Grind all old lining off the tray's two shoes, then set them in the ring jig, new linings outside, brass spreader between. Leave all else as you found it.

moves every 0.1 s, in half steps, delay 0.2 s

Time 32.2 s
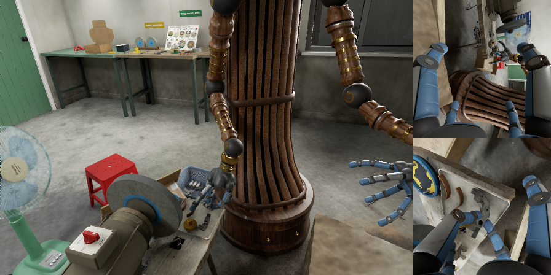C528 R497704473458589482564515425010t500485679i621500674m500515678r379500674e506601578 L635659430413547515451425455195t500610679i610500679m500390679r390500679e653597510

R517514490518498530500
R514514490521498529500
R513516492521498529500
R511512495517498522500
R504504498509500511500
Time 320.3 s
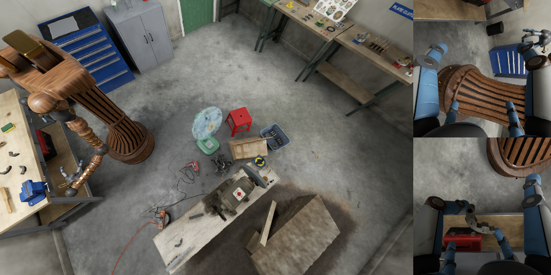C568 R092841445500600500485500401087t500447678i626500673m500554678r379500675e147785533 L177862309451547573434425504195t500610679i610500679m500390679r390500679e258819351

B470494500
R502498502 B464493500
B458492499
B452491499
B447490500
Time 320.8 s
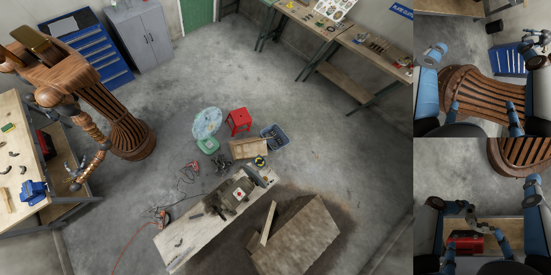C568 R099841460500600500485500401087t500447678i626500673m500554678r379500675e154785550 L183862323451547573434425504195t500610679i610500679m500390679r390500679e265819367

B443490500
B439489499
B436488499
B433487500
B431487500
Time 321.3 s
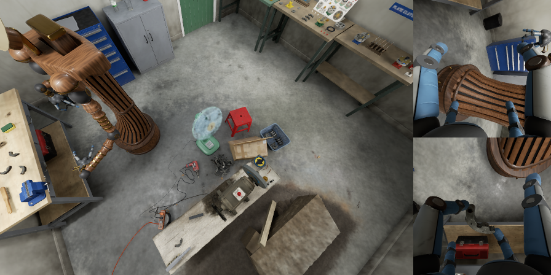C568 R111841488500600500485500401087t500447678i626500673m500554678r379500675e168785579 L196862352451547574434425504195t500610679i610500679m500390679r390500679e278819396

B430487499
B429487499
B429487499
B430487500
B431487500
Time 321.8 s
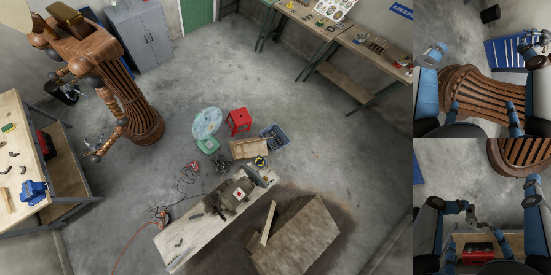C568 R129841528500600500484500401087t500447678i626500673m500554678r379500675e184785615 L213862391451547574434425504195t500610679i610500679m500390679r390500679e294819432

B433487499
B436488499
B440489499
B443489500
B448490500
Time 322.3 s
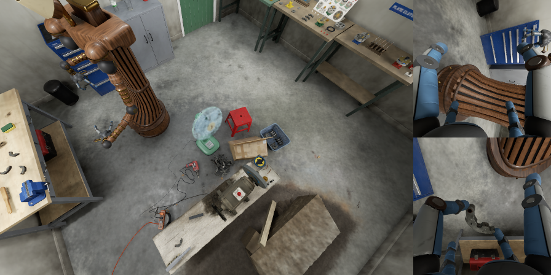C568 R144841561500600500484500401087t500447678i626500673m500554678r379500675e199785648 L227862425452547574434425504195t500610679i610500679m500390679r390500679e309819465

B453491500
B458492499
B463493499
B470495500
B477496500
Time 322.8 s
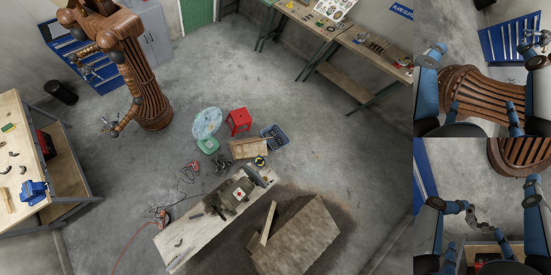C568 R153841583500600500484500401087t500447678i627500673m500554678r379500675e209785671 L237862446452547574434425505195t500610679i610500679m500390679r390500679e319819488

B484497500
B490498500
hold
B496501500
B492503500
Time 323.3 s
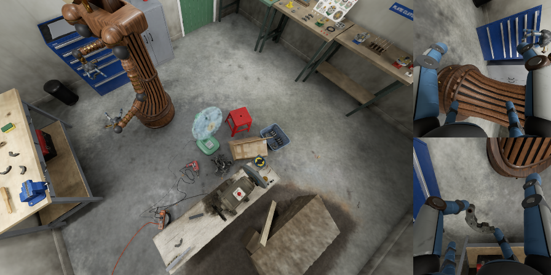C568 R158841592500600500484500401087t500447678i627500673m500554678r379500675e213785679 L241862455452547574434425505195t500610679i610500679m500390679r390500679e323819495

B485504500
B479506500
B474507499
B469509499
B465510500
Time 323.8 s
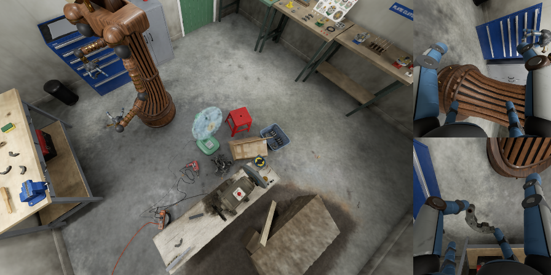C568 R163841597500600500484500401087t500447678i627500673m500554678r379500675e220785685 L247862460452547574434425505195t500610679i610500679m500390679r390500679e330819501

B460512500
B455513499
B451515499
B447516500
B444517499
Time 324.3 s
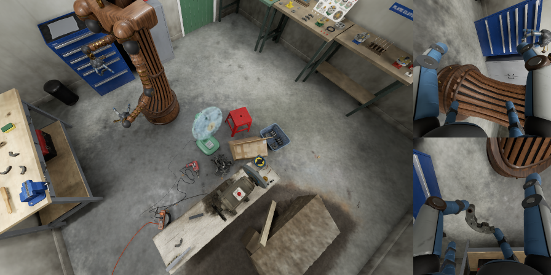C568 R181841611500600500484500401087t500447678i627500673m500554678r379500675e239785700 L264862474452547574434425505195t500610679i610500679m500390679r390500679e348819516

Rm501458483 B441517499
B438518499
B435519500
B433520499
B431520499
